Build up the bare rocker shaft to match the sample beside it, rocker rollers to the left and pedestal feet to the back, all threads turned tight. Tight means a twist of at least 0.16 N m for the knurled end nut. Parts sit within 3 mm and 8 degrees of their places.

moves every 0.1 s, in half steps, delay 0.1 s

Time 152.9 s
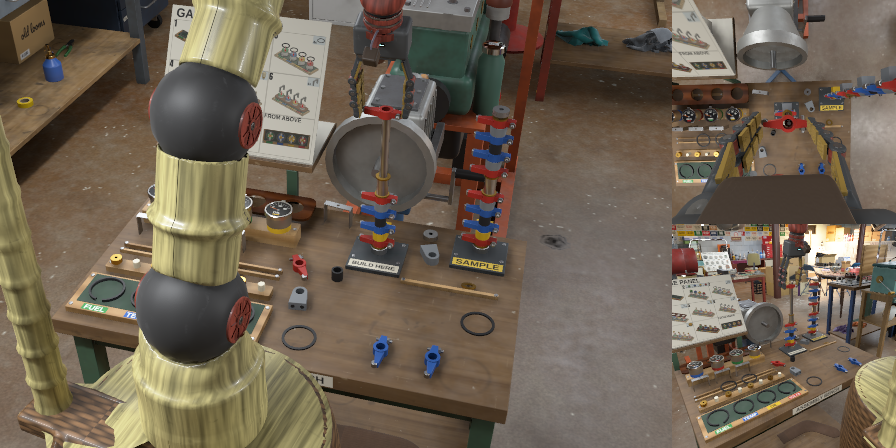C536 R525674576505597522597500478072e486564472

R500510497
R500512497
R499506499
hold
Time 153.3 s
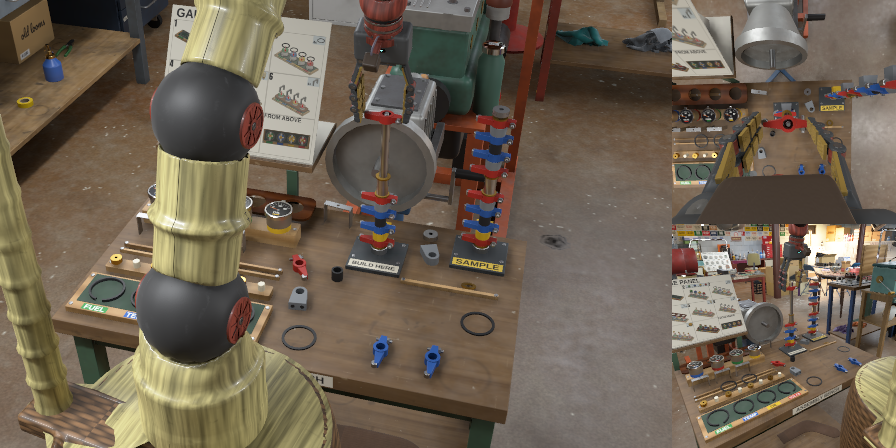C536 R526677576505598521597500478072e486564472

hold
R501526496
R504558493
R506588494
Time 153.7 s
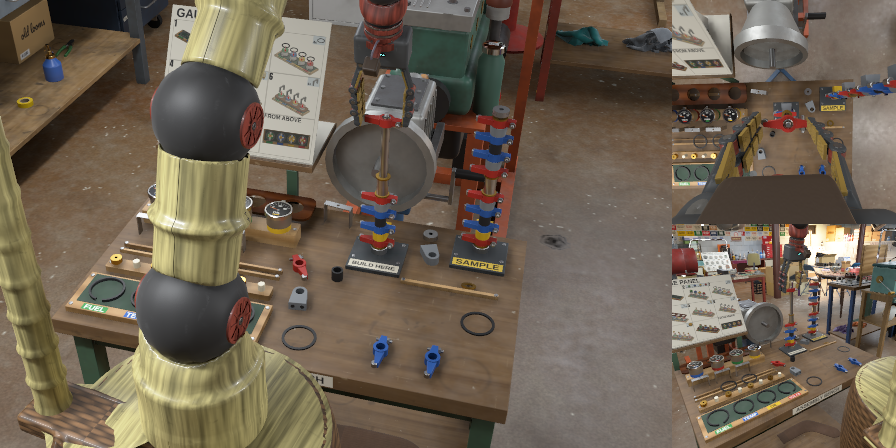C536 R526683576505597522598500478072e487566474

R504594496
R503588494
R503572494
R503550494
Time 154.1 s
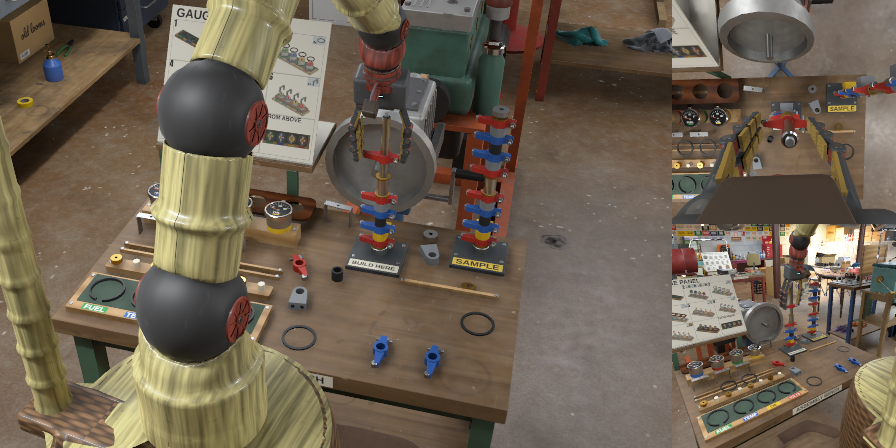C536 R526701576504598522597500478072e490572481

R503534494
R503514494
R503504494
hold
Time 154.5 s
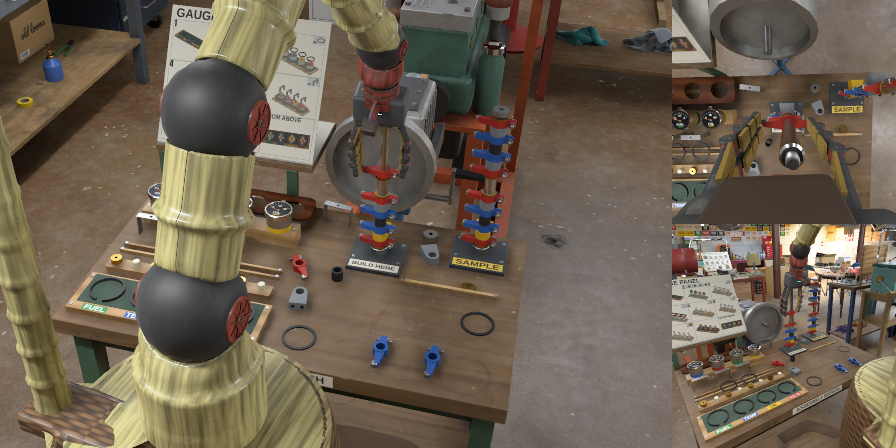C536 R526706576505597522598501478072e491574483

hold
R501496496500500500500
hold
hold
hold
R500496497
hold
hold
hold
R500496497500500500516
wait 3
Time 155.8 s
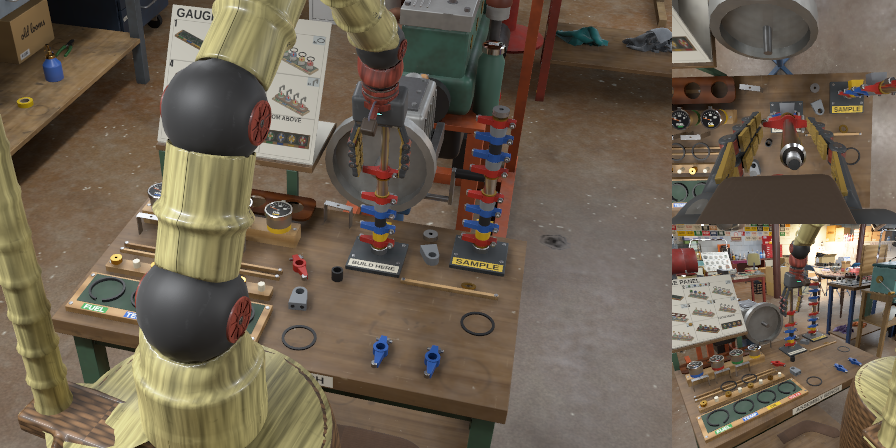C536 R526706576505597522597500478072e491574483

hold
hold
hold
hold
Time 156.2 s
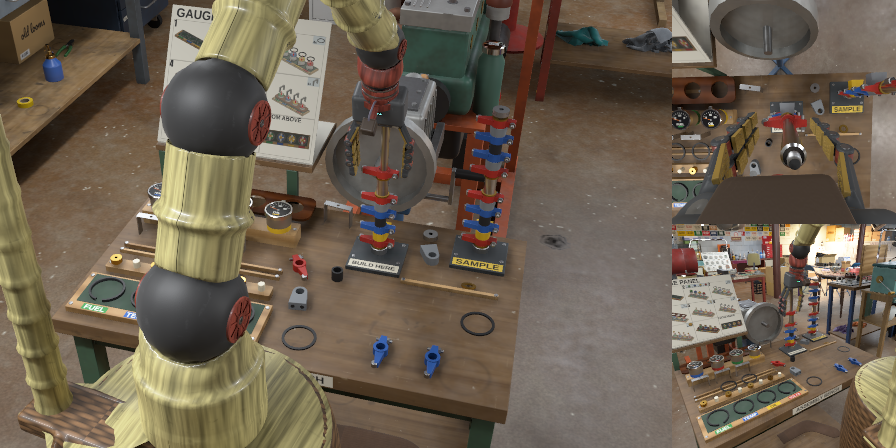C536 R526706576505597522597500478088e491574483

R503494494
R500482483
R497468472
R489462460
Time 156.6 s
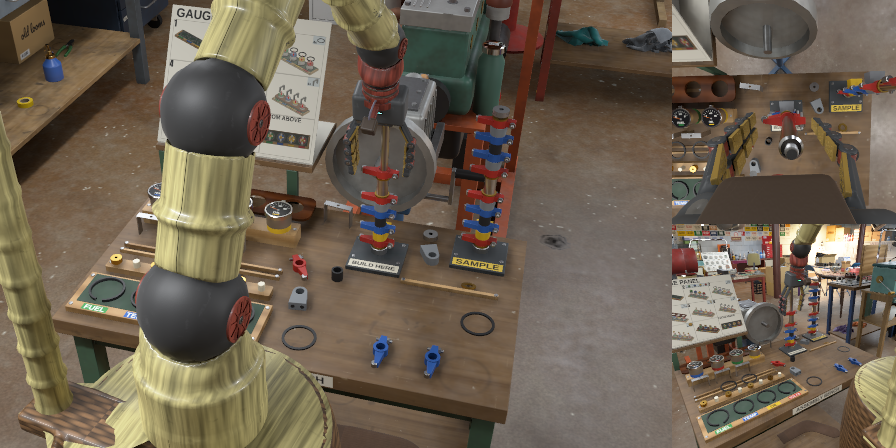C536 R525703574505597522598500478088e490572480

R478472452500496500500
R461506440497482500500
R445538436494462500500
R441560440490436498500
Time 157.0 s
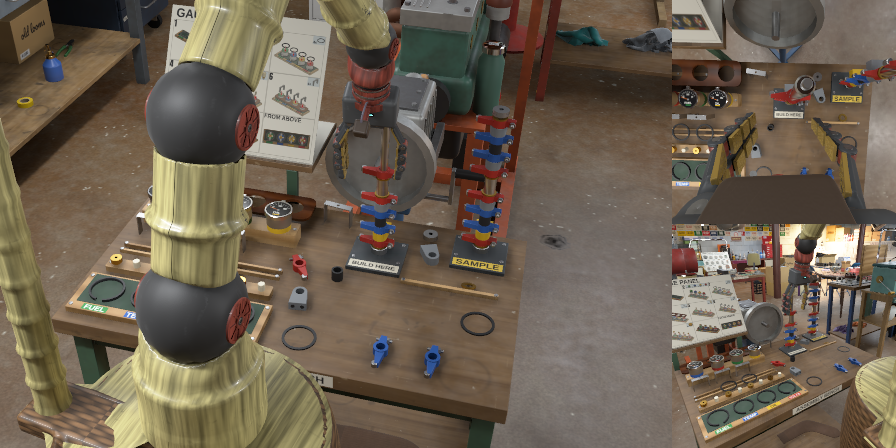C536 R518703562502598521600500491088e486567473

R445564447487414498500
R451562456486402497500
R454562459487400496500
R455562463489400494500
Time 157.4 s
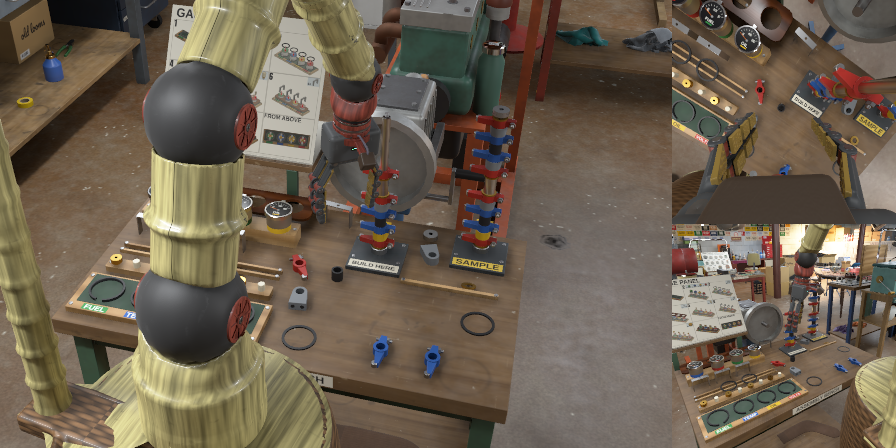C536 R507717553494599510584499554088e486572478

R455564463490402493500
R454562464493402490500
R450564457494410489500
R451558458497430491500
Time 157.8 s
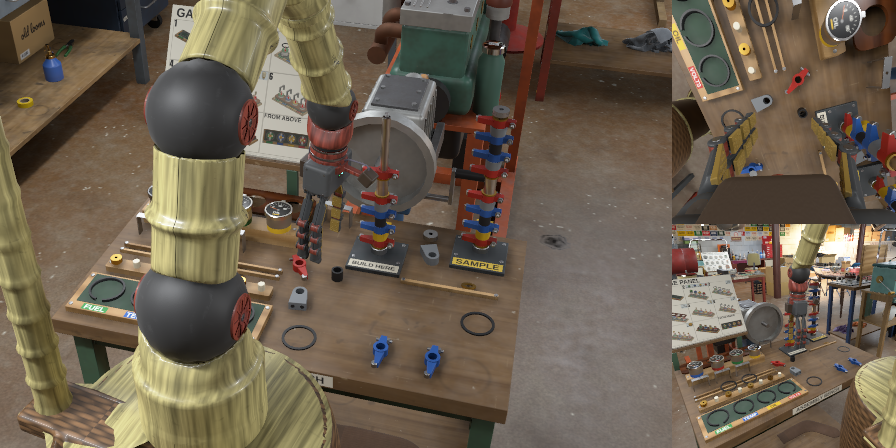C536 R497731546497600501530500595088e483577484

R455552460499454493500
R466538469500476497500
R476524479
R489512489
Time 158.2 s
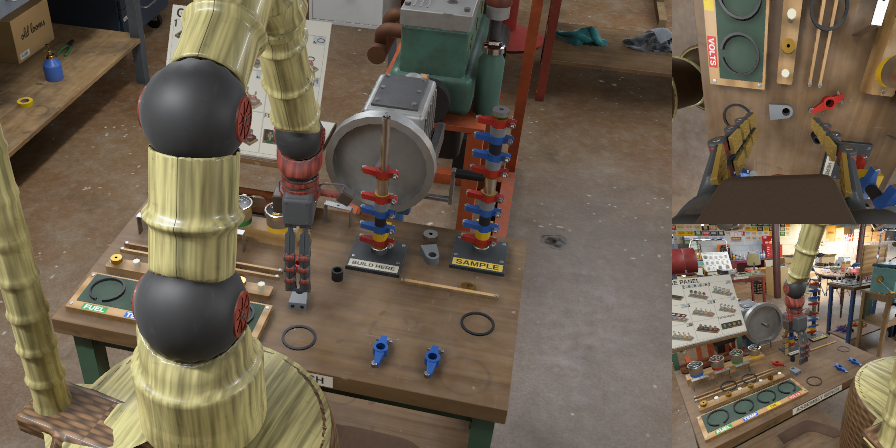C536 R489740539500600500508500600088e479580487

hold
R501496499500500500500
hold
hold
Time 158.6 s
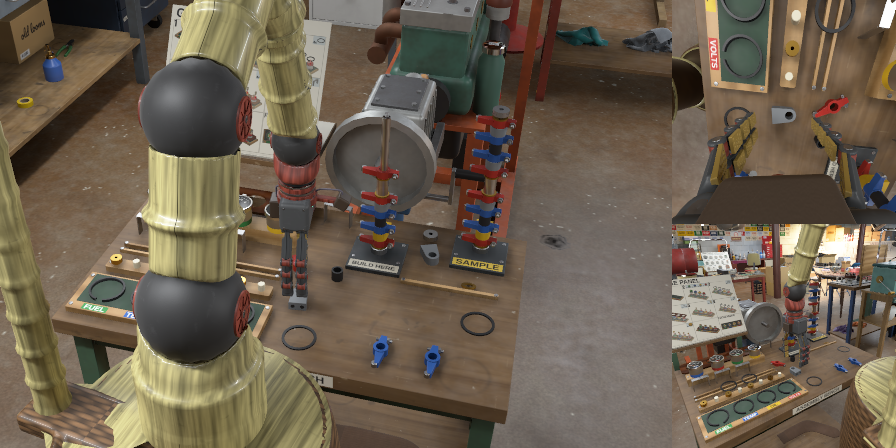C536 R489741539500600499509501600088e479581487

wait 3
R499496499
hold
hold
R503496497
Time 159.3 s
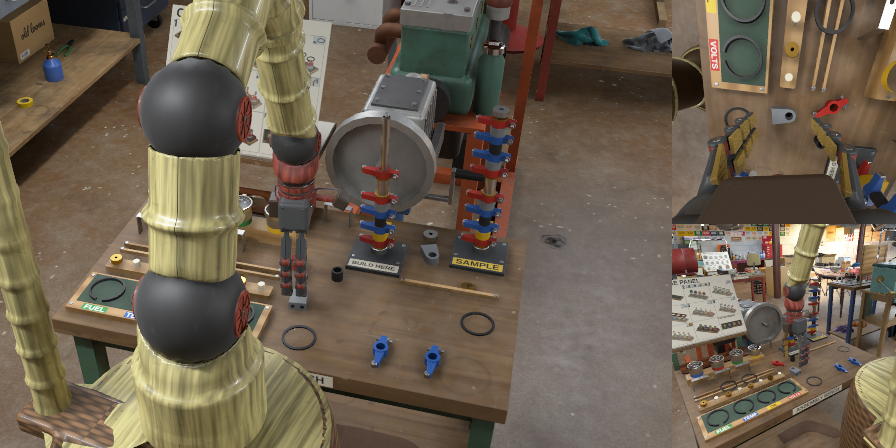C536 R488741539500600499509501600088e479580487

R503496497501500501476
R503504497
R503514497500502500500
R501528499
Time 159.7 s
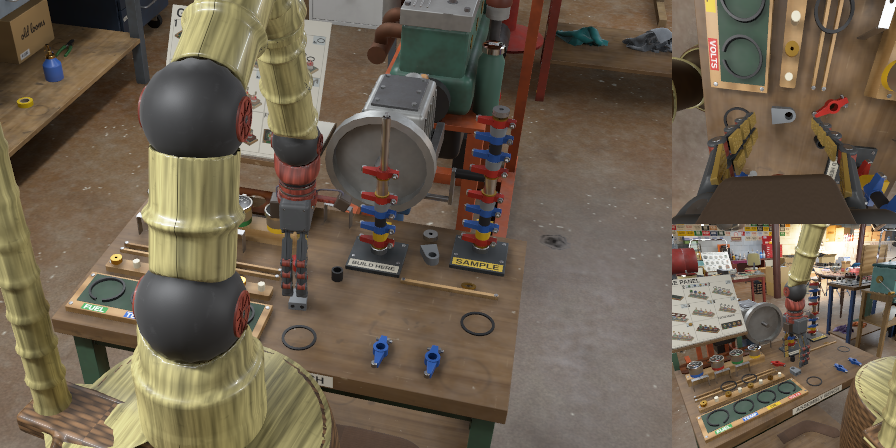C536 R489742539500600500509500600088e479581488

R501538499500502500500
R501538496
R501530496
R500516497
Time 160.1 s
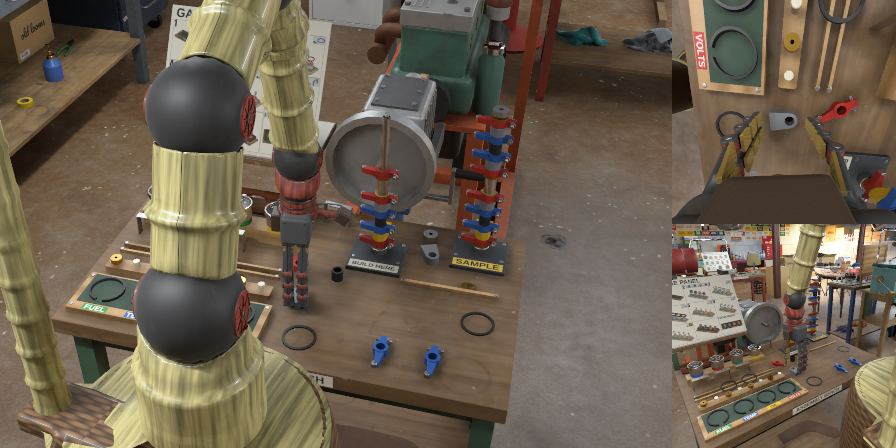C536 R489750539500600499510501599064e480587493

R500508497
hold
hold
hold
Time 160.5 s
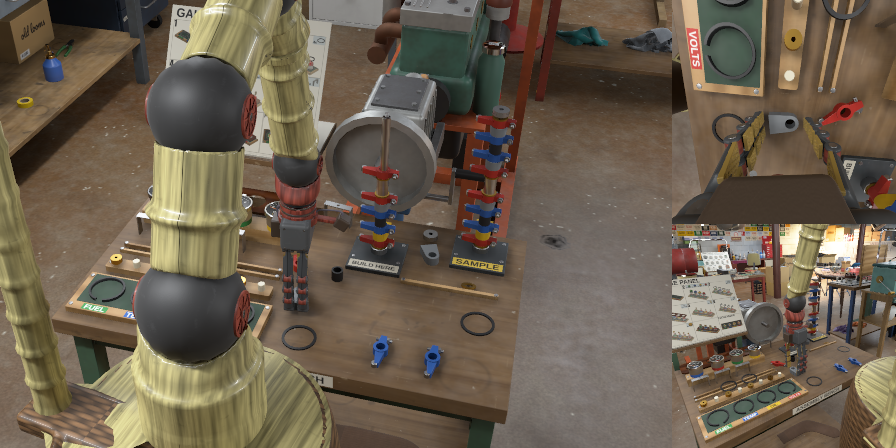C536 R489752539500600500510500599064e480588493

R501498499500500500473
R501500499
R500500497
R500500497
hold
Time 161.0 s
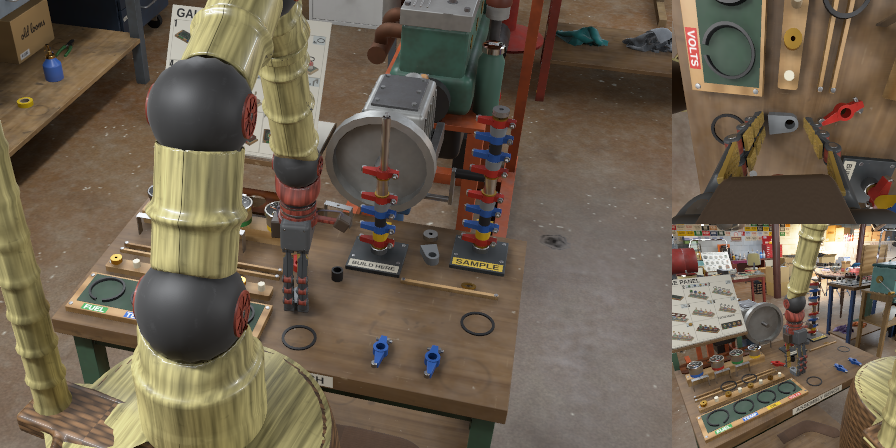C536 R489752539500600500510500599062e480588494

hold
hold
hold
hold
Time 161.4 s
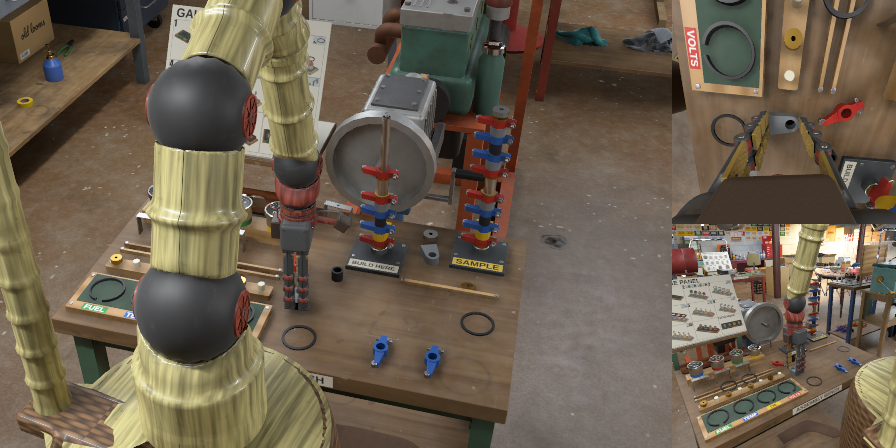C536 R489752539500600500510500599047e480588494

hold
R501476499
R501454499500502500500
R501422499500512500500
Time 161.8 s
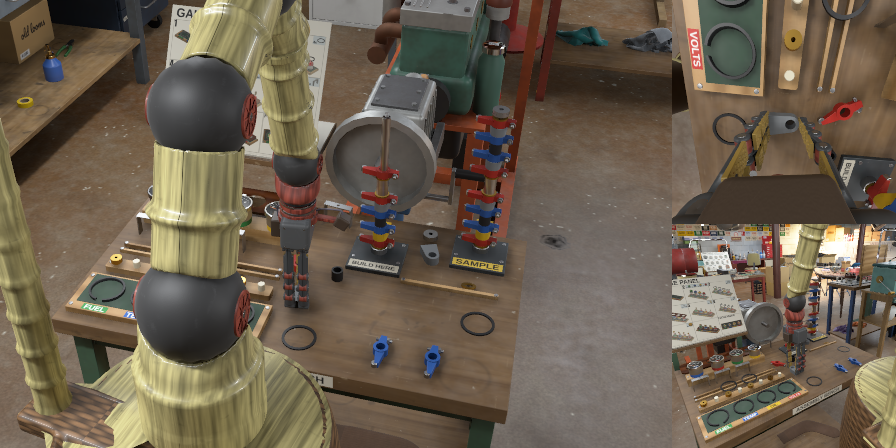C536 R489748539500600500510500599047e480585491

R503402497500526500500
R507386504500552500500
R511384511500574500500
R515394519499590501500
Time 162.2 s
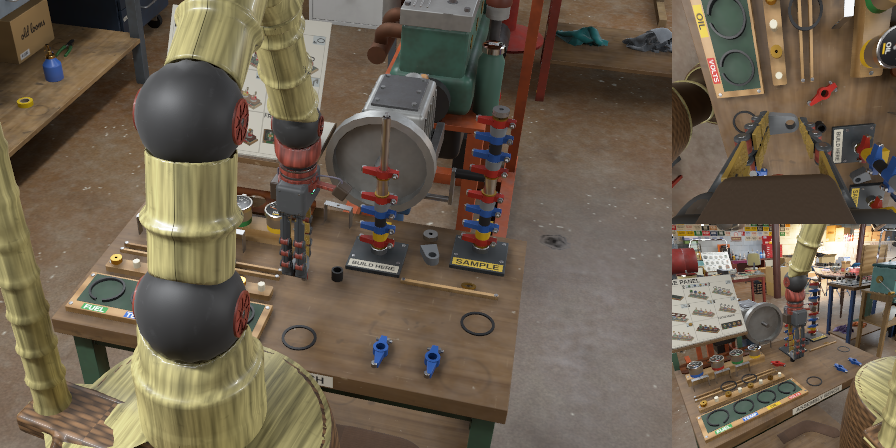C536 R490727540500600500543500590047e478573479

R520410526499596501500
R524422533499600501500
R527428533500600500500
R525428531500600500500
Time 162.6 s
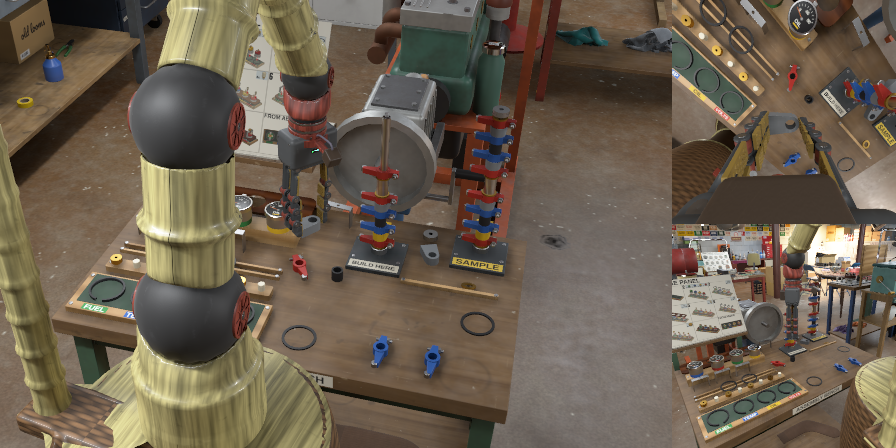C536 R494710547500600500591500541047e478567473

R525428529500600500500
R525428529500602500500
R528430529500602500500
R529430530500600500500
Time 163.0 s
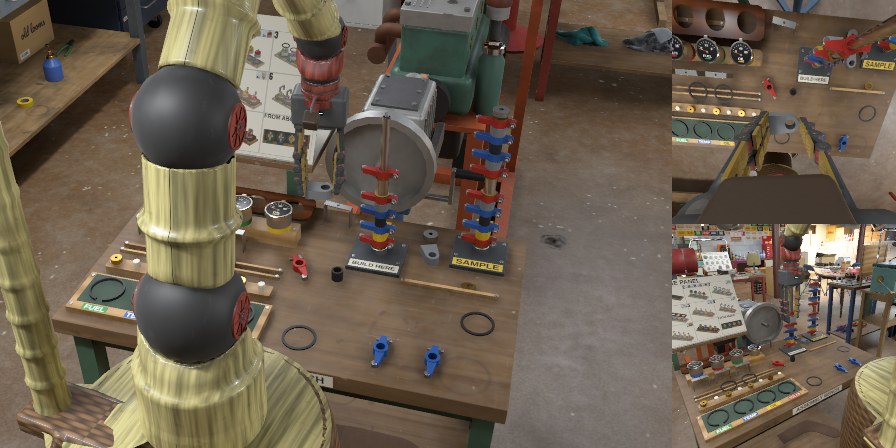C536 R499696553500600500596500471047e478564471

R529430530501600501500
R529430530500600500500
R532430530500600500500
R538428533501600499500
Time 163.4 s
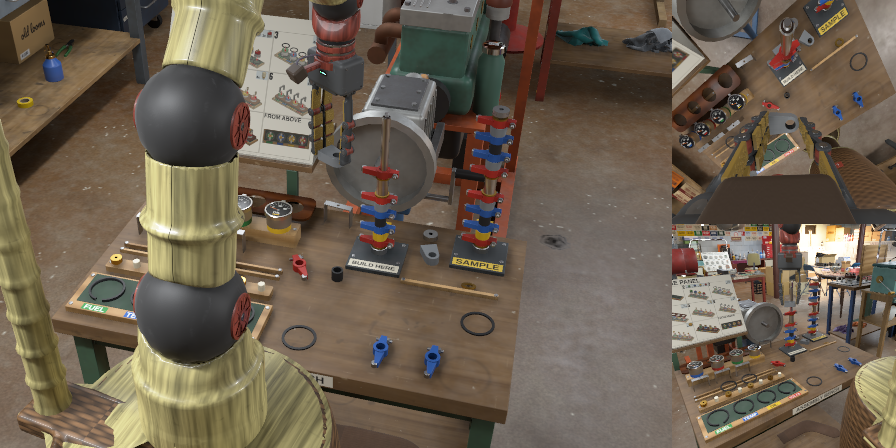C536 R506682560500600500553500415047e480563470

R543430539501598499500
R556432549500588500500
R569442556501576501500
R572464556501554501500
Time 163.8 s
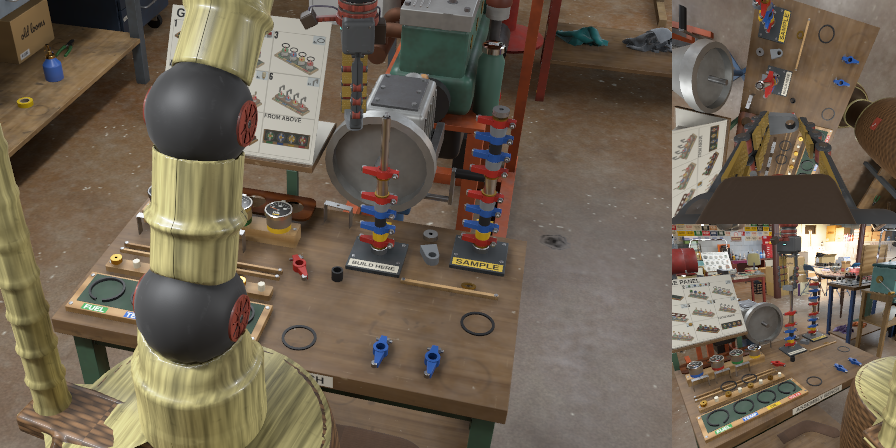C536 R517669570500600500492500400047e485565476

R566484547501534499500
R549496533501516499500
R532500522
R517500509501500499500
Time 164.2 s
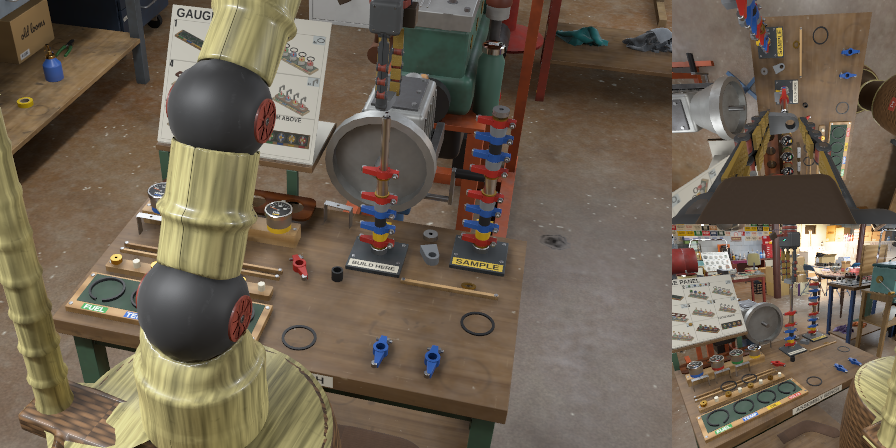C536 R527668579499600500476500403047e490571483

hold
hold
hold
R500504497
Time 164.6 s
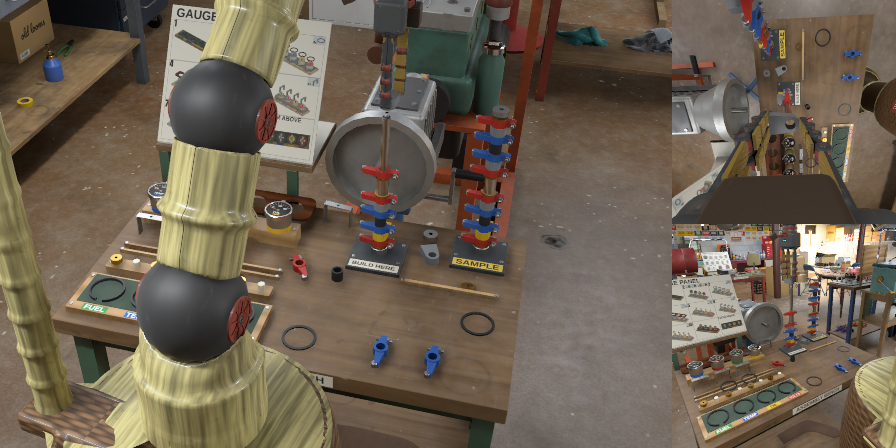C536 R528668579500600500476500403047e490571484

R501512499
R501516499
R501516499
R501518496
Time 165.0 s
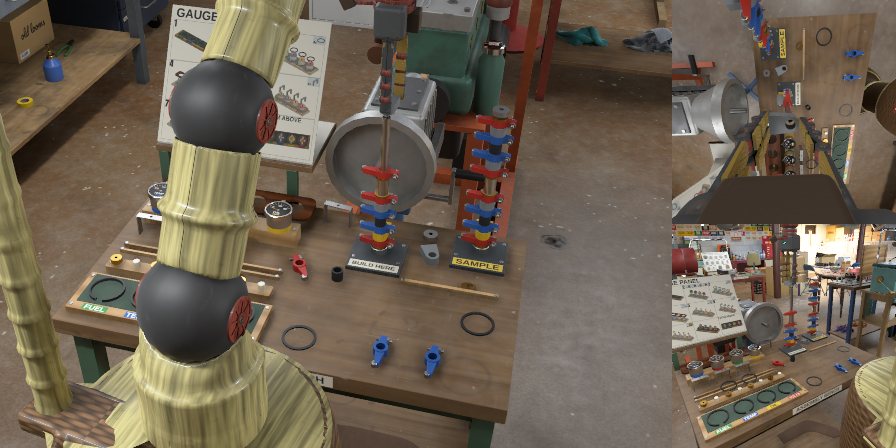C536 R528671580500600500477500403047e491572485

R500522494
R501534496
R501552496
R500572497
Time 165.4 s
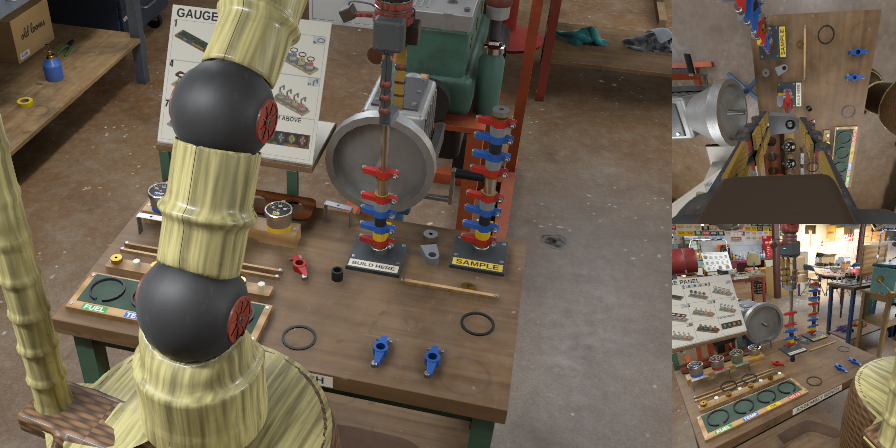C536 R528679579500600500476500403047e492574486

R500584497
R500582497
R501566496
R501548496
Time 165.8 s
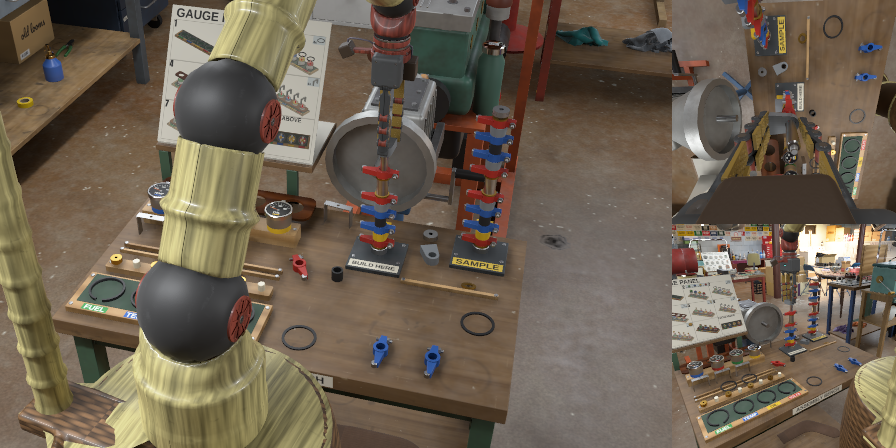C536 R528696579500600500477500403047e493580491

R501532496
hold
R500502497
hold
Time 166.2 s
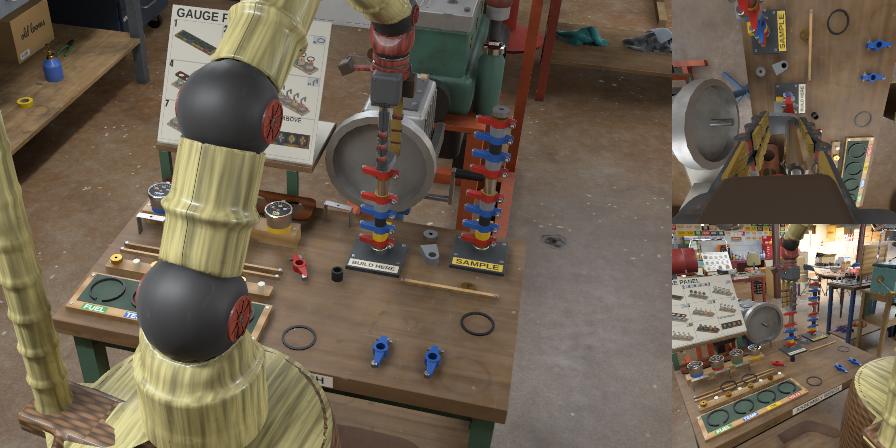C536 R528701579500600500477500403047e494581492

hold
R503496497500500500516
hold
hold
R500496497
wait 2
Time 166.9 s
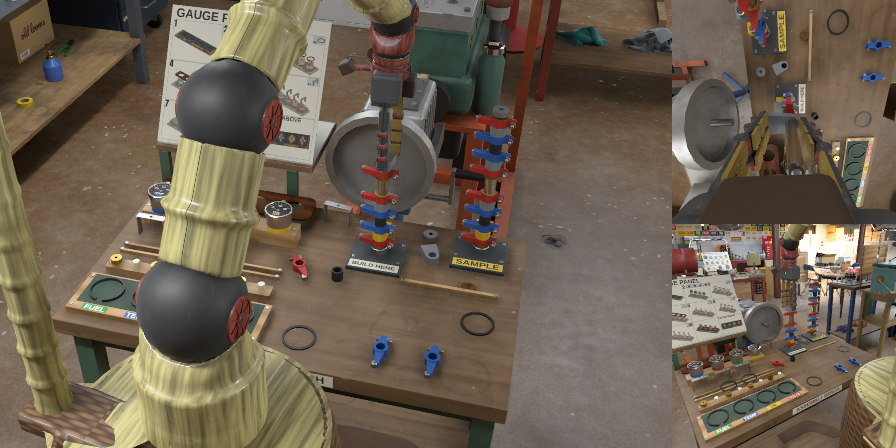C536 R528701579500600500476500403054e494581492

hold
hold
R504494496
R513480493
